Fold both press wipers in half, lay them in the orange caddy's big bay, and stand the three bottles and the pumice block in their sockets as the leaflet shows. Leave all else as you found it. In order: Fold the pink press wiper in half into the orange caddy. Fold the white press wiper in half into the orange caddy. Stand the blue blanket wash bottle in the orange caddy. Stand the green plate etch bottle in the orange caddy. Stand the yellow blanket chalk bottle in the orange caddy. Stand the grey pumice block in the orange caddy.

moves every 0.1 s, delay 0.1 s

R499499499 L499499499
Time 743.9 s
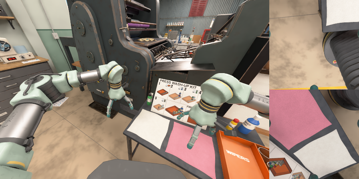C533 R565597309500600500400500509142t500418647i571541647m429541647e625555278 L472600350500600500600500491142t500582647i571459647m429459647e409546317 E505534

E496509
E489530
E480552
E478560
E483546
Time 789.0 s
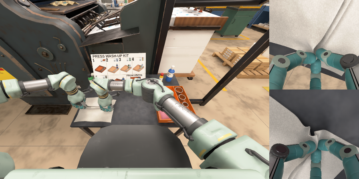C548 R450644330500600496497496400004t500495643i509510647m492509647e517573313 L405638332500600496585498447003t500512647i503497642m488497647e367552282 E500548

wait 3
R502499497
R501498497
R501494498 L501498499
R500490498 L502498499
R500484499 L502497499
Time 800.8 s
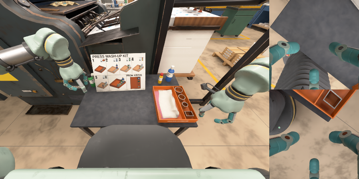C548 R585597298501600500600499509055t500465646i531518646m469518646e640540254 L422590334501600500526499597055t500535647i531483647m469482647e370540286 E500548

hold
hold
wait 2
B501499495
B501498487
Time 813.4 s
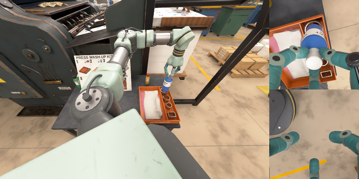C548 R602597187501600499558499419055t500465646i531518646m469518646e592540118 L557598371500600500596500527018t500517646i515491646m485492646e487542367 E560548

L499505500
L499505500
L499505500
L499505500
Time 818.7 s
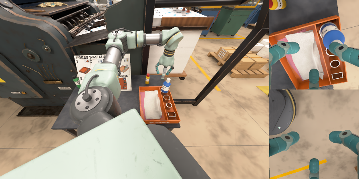C548 R602597187501600499558499419055t500465646i531518646m469518646e592540118 L541600376501600501596499527055t500536646i531482647m469482647e469544368 E560548

L474508506
hold
hold
hold
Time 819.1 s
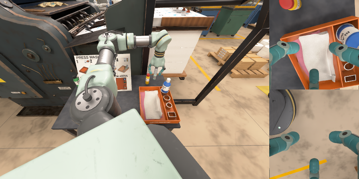C548 R602597187501600499558499419055t500465646i531518646m469518646e592540118 L533603378501600501596499527055t500536646i531482647m469482647e463545367 E560548

hold
B495503504
B484509513
L497498499500500500500 B471517524
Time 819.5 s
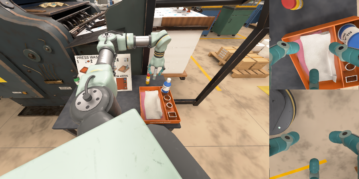C548 R601598187500600499558499419055t500465646i531518646m469518646e590540118 L532603378499600501596500527055t500536646i531482647m469482647e460545367 E560548

L493498500 B464521530
B466520529
B477513520
hold
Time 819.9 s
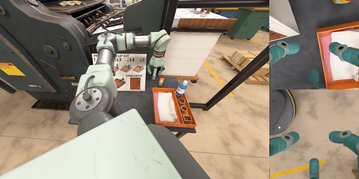C548 R603596187502600499558498419055t500465646i531518646m469518646e596540118 L534603378501600500596499527055t500536646i531482647m469482647e466545367 E560548

hold
hold
hold
hold
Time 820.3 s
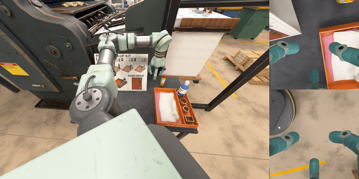C548 R602598188500600499558499419055t500465646i531518646m469518646e591540119 L532603378499600501596501527055t500536646i531482647m469482647e462545368 E560548

hold
hold
hold
hold
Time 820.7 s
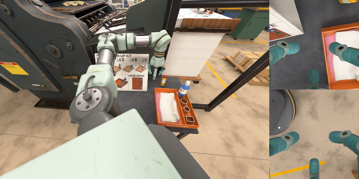C548 R602597187501600499558499419055t500465646i531518646m469518646e593540118 L533603378500600501596500527055t500536646i531482647m469482647e463545367 E560548

hold
hold
hold
E496500
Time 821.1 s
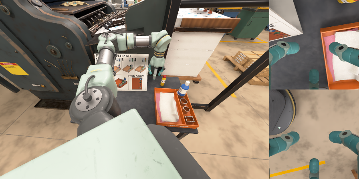C548 R602597187501600499558499419055t500465646i531518646m469518646e592540118 L533603378500600501596500527055t500536646i531482647m469482647e463545367 E560548

E480500
E462500
E454500
E464500
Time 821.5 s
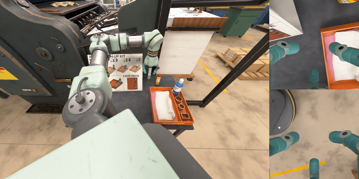C548 R606597200501600499567499426055t500465646i531518646m469518646e604540130 L515603381500600501593500538055t500536646i531482647m469482647e447545362 E553548

hold
hold
hold
hold
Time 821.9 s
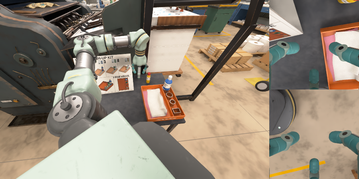C548 R608597208501600499572499431055t500465646i531518646m469518646e611540138 L504603382500600501590500544055t500536646i531482647m469482647e437545358 E549548

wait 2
L488498498500498500500
L474497497500496500500
L454495493500493500500
L440494490500489500500
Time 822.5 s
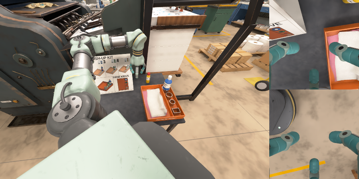C548 R608597208501600499572499431055t500465646i531518646m469518646e611540138 L497603381500600500588500548055t500536646i531482647m469482647e430546356 E549548

L431493487500486500500
L427493485500484500500
L427493483500484500500
L427494482500483500500
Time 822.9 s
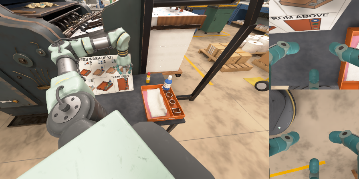C548 R608597208501600499572499431055t500465646i531518646m469518646e611540138 L472601376500600501578499563055t500536646i531482647m469482647e410549344 E549548

L427494482499481500500
L426494482499480500500e454513452
L426494482499480501500e458511451
L426495483500480501500e463510450
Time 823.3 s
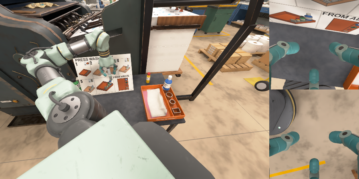C548 R608597208501600499572499431055t500465646i531518646m469518646e611540138 L447599370501600500561499579055t500536646i531482647m469482647e392553327 E549548

L426496484500480501500e466505448
L426496485500480500500e470503448
L426497486500480500500e476500452
L426499488500481500500e480499455
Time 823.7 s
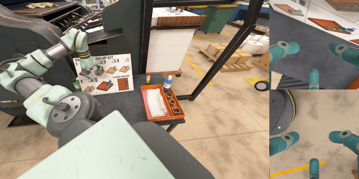C548 R608597208501600499572499431055t500465646i531518646m469518646e612540138 L421598365501600500540499592055t500536646i531482647m469482647e382555309 E549548

L425500491500482501500e485498462
L425503496500483501500
L426505503500484501500
L430510512500485500500
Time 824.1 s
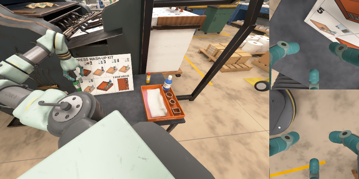C548 R608597208501600499572499431055t500465646i531518646m469518646e612540139 L395599364500600500520500598055t500536646i531482647m469482647e377554297 E549548

L441516525500487500500e505503515
L454521535500490501500
L473521537
L488519532
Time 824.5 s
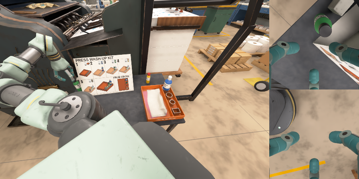C548 R608598208501600499572499431055t500465646i531518646m469518646e612540139 L378607373501600499507501600055t500536646i531482647m469482647e380556304 E549548

L498511520
hold
hold
hold
